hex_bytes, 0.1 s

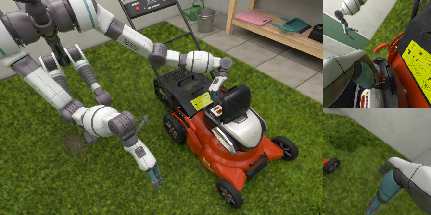R -122 783 371, 0 100 0, 55 0 -84, 119, tips 21 -14 152, 30 130 154, 6 130 155. L 297 940 918, 20 91 -36, 72 12 68, 0, tips 21 -49 153, 25 -69 155, 9 -56 79. Camera 1334, -6 72 69, 100 9 0

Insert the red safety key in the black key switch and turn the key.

8008008008008008000008008008008008008008008008007FC80C800800800800FED800800800800800800800800800
